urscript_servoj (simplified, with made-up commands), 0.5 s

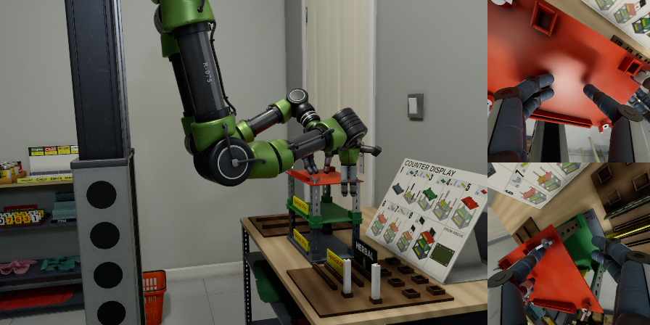R joints -17 4 100 50 -59 125, 538 43 236, 19 39 -90, -40 -80 -44, 68, tips 0 -45 146, 12 40 146, -12 40 147. L joints 8 4 111 48 -98 116, 499 178 259, 6 -15 -99, 34 -93 16, 42, tips 0 30 145, 12 -29 146, -12 -29 146. Torso joints 786. Base. Camera 23 -1069 474, 18 97 -14, 98 -19 -3
right: servoj([-0.3008, 0.0720, 1.7486, 0.8761, -1.0359, 2.1894])
right: rq_move(118)
right: set_thumb([0.000, -0.045, 0.146])
right: set_index([0.012, 0.040, 0.146])
right: set_middle([-0.012, 0.040, 0.147])
left: servoj([0.1458, 0.0622, 1.9456, 0.8414, -1.7060, 2.0276])
left: rq_move(170)
left: set_thumb([0.000, 0.030, 0.145])
left: set_index([0.012, -0.029, 0.146])
left: set_middle([-0.012, -0.029, 0.146])
set_torso([0.786])
set_base([0.000, 0.000, 0.0000])

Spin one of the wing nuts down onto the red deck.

right: servoj([-0.3149, 0.0640, 1.7987, 0.8453, -1.0521, 2.2422])
right: rq_move(117)
right: set_thumb([0.000, -0.045, 0.145])
right: set_index([0.012, 0.040, 0.147])
right: set_middle([-0.012, 0.041, 0.147])
left: servoj([0.1553, 0.0507, 1.9162, 0.8593, -1.6838, 2.0003])
left: rq_move(150)
left: set_index([0.012, -0.038, 0.149])
left: set_middle([-0.012, -0.037, 0.149])
set_torso([0.785])
